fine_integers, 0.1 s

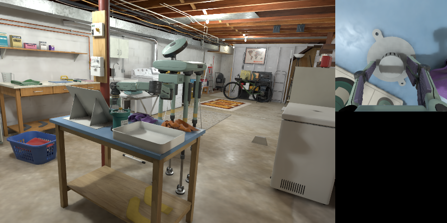R 603 -258 30, 0 0 -100, -55 84 0, 76. Base. Camera 1850 999 478, -83 -50 -22, -53 85 5
60298,-25773,2952,-8968,30092,-52,7631,0,0,0

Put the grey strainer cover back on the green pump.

60308,-25768,2908,-8971,30097,-56,3630,-6,18,0
